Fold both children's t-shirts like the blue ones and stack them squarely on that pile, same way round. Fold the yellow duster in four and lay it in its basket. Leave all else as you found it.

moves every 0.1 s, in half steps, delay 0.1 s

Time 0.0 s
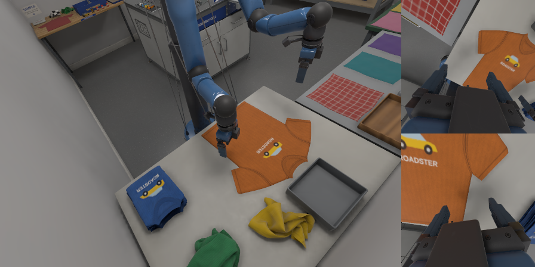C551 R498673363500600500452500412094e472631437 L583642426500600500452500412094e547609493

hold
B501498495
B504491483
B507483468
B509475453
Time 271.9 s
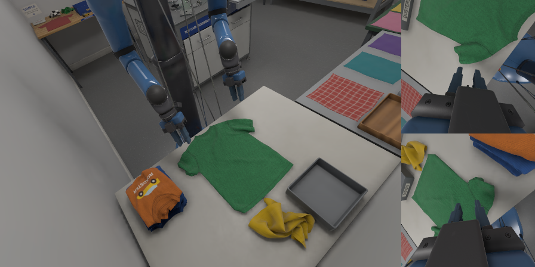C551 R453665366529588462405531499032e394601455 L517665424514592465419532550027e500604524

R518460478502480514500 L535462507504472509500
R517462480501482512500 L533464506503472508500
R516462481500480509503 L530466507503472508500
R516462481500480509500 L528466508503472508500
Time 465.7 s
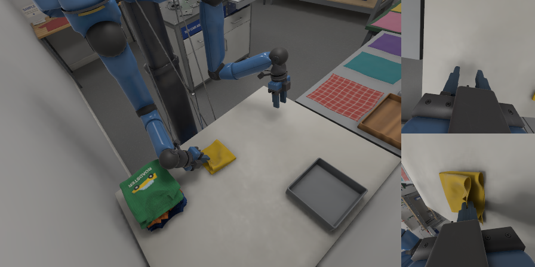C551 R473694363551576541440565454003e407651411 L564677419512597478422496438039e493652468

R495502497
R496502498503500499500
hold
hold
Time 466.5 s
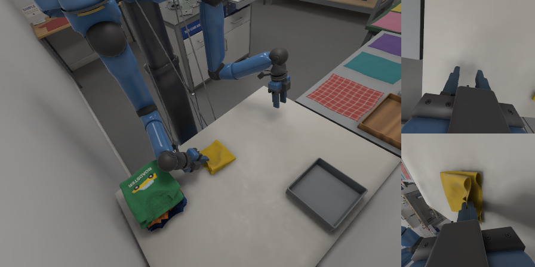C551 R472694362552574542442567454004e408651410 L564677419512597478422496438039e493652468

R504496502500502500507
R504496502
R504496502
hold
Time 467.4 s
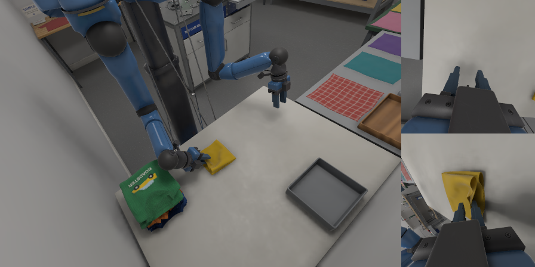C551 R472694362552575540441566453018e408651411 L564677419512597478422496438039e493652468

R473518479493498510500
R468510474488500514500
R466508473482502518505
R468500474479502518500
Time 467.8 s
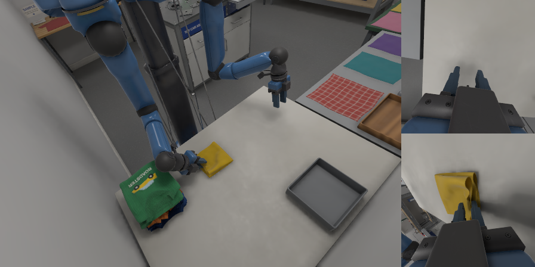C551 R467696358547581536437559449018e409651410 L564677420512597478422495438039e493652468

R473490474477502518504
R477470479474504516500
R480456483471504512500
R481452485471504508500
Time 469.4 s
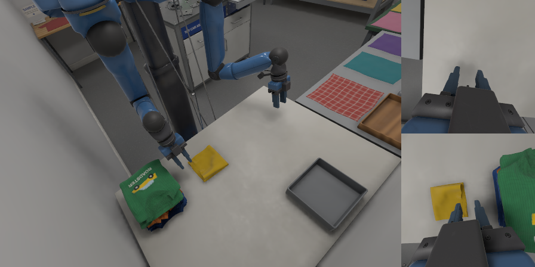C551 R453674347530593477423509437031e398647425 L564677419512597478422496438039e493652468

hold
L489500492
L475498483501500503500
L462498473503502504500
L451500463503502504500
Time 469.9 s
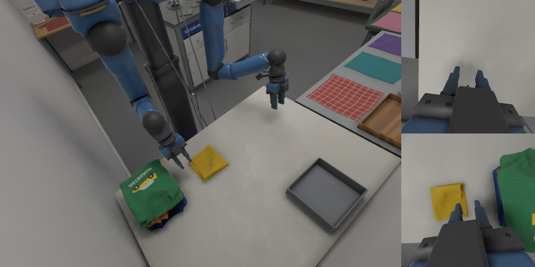C551 R453674347530593477423509437031e398647425 L560677417511597479422495438039e493652469

L444500460504500505500
L441498458504500505500
L441500458502500505500
L440500460502500505503
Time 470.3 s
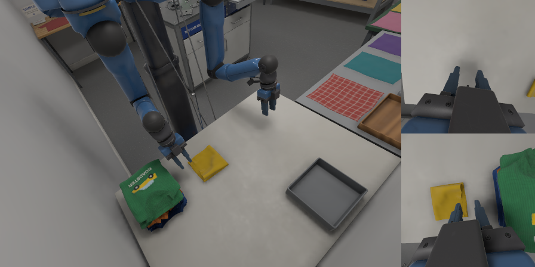C551 R453674347530593477423509437031e398647425 L548677408508598482421495438039e492652471

L438500459503502506500
L438500459503502506500
L440500460503500506500
L441498458503500506500
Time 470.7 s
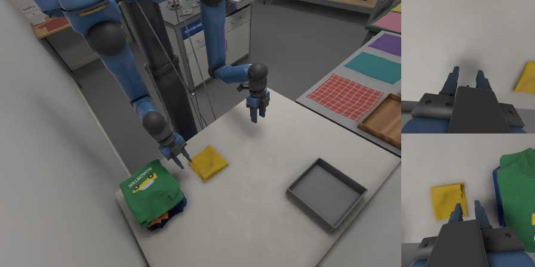C551 R453674347530593477423509437031e398647425 L534677399504599485421494438042e494652471

L438500459
L437502460503502504500
L437506460504502505500
L437510460504500505500
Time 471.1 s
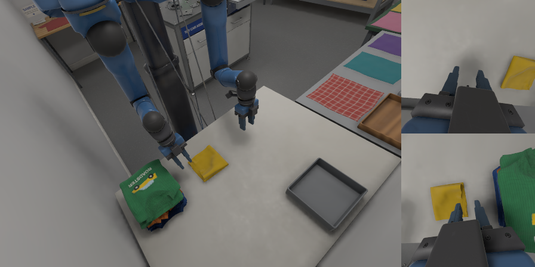C551 R453674347530593477423509437031e398647425 L520677390501599488421494439042e497652468

L437512460504500505500
L437514460503500506500
L439516461503500506500
L440520464504500505500
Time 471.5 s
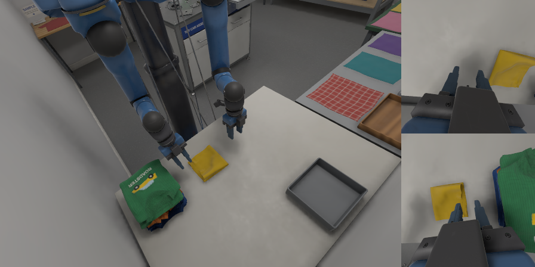C551 R453674347530593477423509437031e398647425 L505681382498600492422493438042e498652461

L442522463503500504500
L447526463503500504500
L454530467503502504500
L459534470
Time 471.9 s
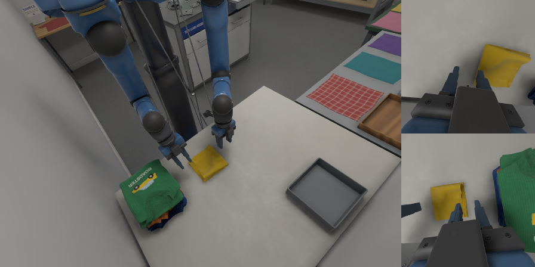C551 R453674347530593477423509437031e398647425 L493686374496600495422494438042e497651454

L467530476501500503500
L477522484
L489512492
hold
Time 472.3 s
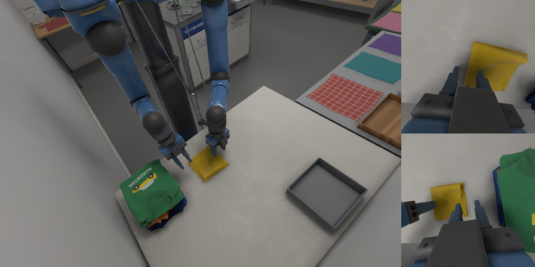C551 R453674347530593477423509437031e398647425 L486692370495600496421494438042e496651450

hold
hold
hold
hold
L500506500
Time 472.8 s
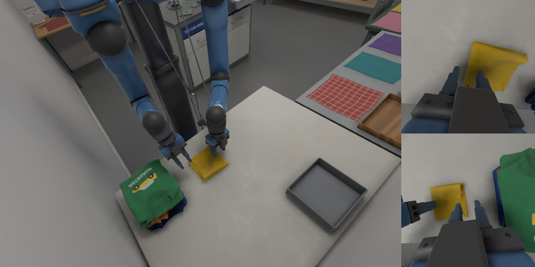C551 R453674347530593477423509437031e398647425 L486692370495600496421493438042e496651450

L498514499
L498516499
L498518499
L498516499
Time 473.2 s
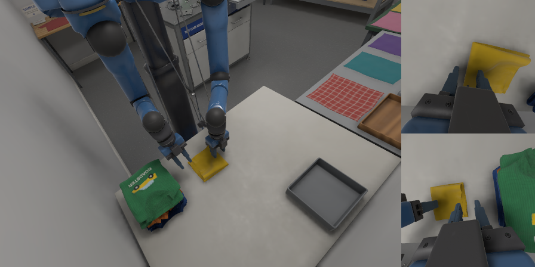C551 R453674347530593477423509437031e398647425 L486695369495600496421493438042e496651450

L500510500
L500504500
hold
L500502500
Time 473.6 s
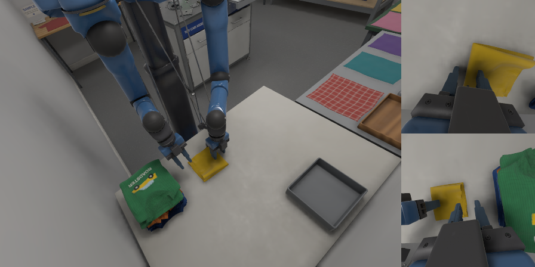C551 R453674347530593477423509437031e398647425 L486697369495600496421493438042e496651450

L500504500
L498504499500500500494
L496504498
L496504498500500500489
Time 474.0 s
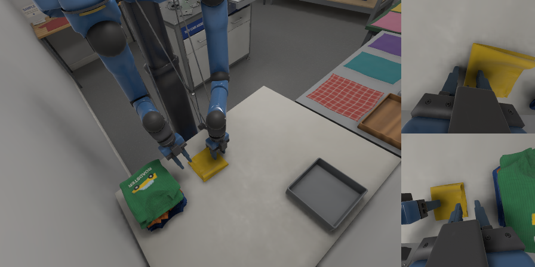C551 R453674347530593477423509437031e398647425 L485698369495600496421493438042e496651450

L496502498
L496500495500500500484
L496500495
L496500495500500500495
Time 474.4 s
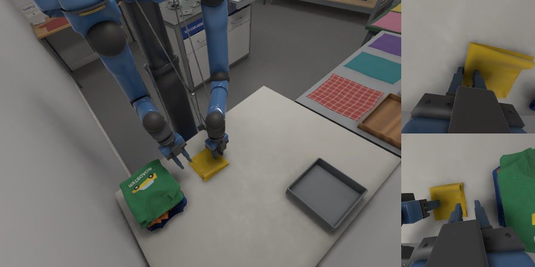C551 R453674347530593477423509437031e398647425 L485699368495600496421493438026e496651450

L496502495
L495504497500500500493
L495502497
L495504497500500500494
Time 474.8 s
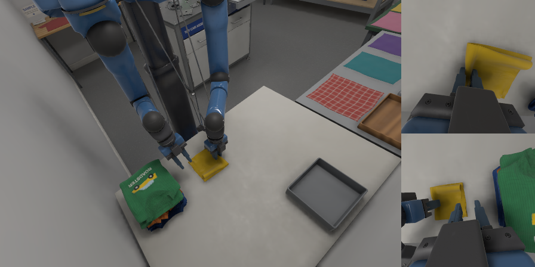C551 R453674347530593477423509437031e398647425 L484699368495600496422493438015e496650449

L496504495
L496506495500500500496
L495506497
L496504498502500501495
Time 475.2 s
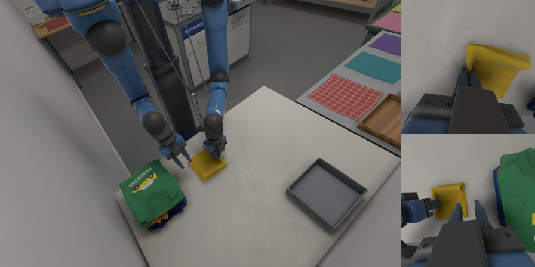C551 R453674347530593477423509437031e398647425 L483699367495600495422493438010e495650448

hold
L500506500500500500500
hold
hold
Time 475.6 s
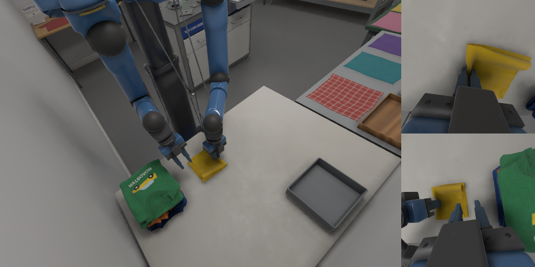C551 R453674347530593477423509437031e398647425 L482699366495600496422493438009e495650448

hold
L500504500
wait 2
L502490501497500501500
L504480502496500503500
R500500500 L506468501495500504500
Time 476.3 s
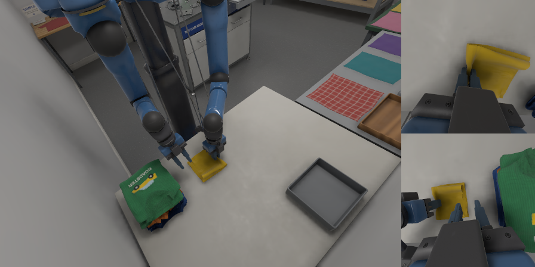C551 R453674347530593477423509437031e398647425 L482698366494600495422492438009e495650448

L509456500493498505500
L512448499489492503500
L517446498487486500500
L521446495487484500500
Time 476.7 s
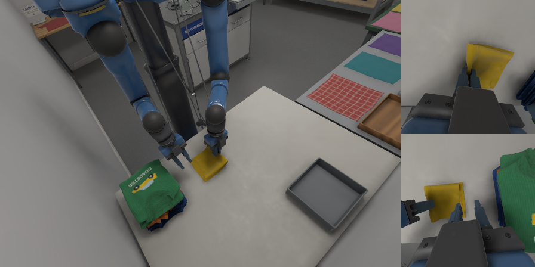C551 R453674347530593477423509437031e398647425 L484689366491599489424486437009e496651450

L523448491486484502500
L525454491487482500500
L527460492488478501500
L525462491488476501500
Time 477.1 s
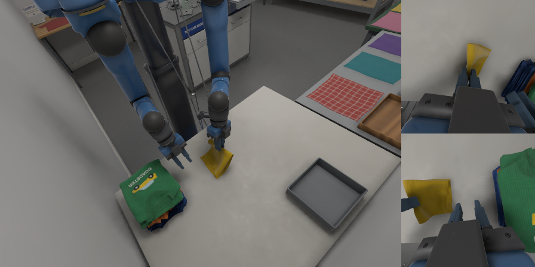C551 R453674347530593477423509437031e398647425 L489677365493597477433478429009e497651452

L526464489491476500500
L529468488491476500500
L530472486490476502500
L532474487488476501500
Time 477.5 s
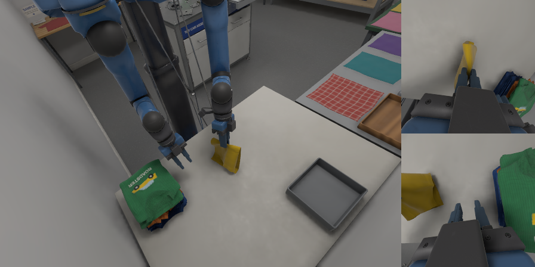C551 R453674347530593477423509437031e398647425 L495669362497595469447472420009e497651451

L532476487491476500500
L532480487492474503500
L532482485492474503500
L534482486492476503500
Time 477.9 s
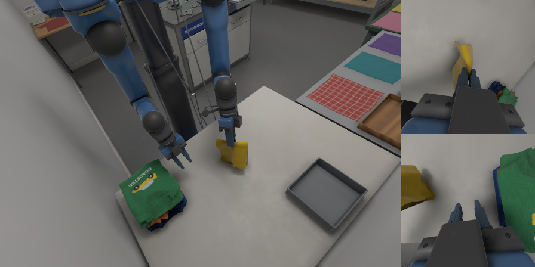C551 R453674347530593477423509437031e398647425 L502664359503592462464465414009e498651450

L534482486492476503500
L534486486492474503500
L534486486492474503500
L537486485492476503500
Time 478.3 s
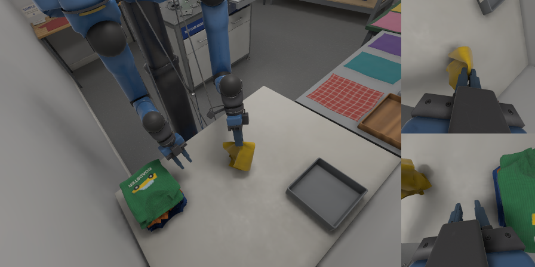C551 R453674347530593477423509437031e398647425 L510661356508590457482459411009e499650448

L540488485492476503500
L540488485492474503500
L542488484492474503500
L545488483491476504500
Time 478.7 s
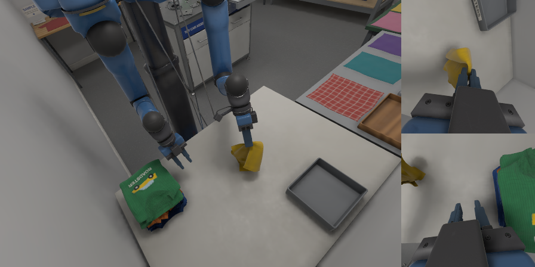C551 R453674347530593477423509437031e398647425 L518658352515588454501454411009e500650446

L545488483491476504500
L548488482492474503500
L550488481492474503500
L548490482492476503500
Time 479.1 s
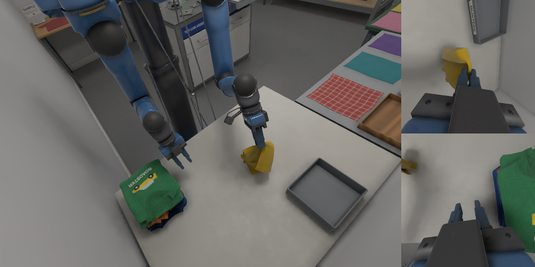C551 R453674347530593477423509437031e398647425 L529655348521585452519448417008e503649442

L545490483492480503500
L536492487495484502500
L525494491497488501500
L513498496497494501500
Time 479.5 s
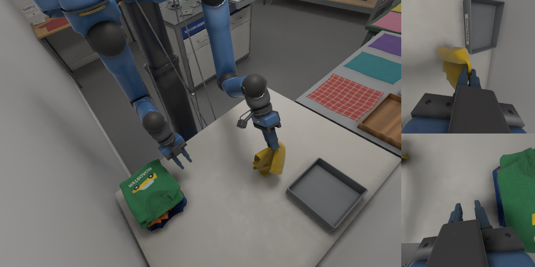C551 R453674347530593477423509437031e398647425 L538653344527583451533445424008e505647438

hold
hold
hold
L500500500
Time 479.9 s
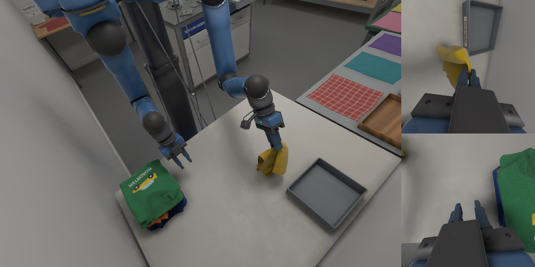C551 R453674347530593477423509437031e398647425 L540653343528583451535444425008e506647437

hold
hold
hold
hold
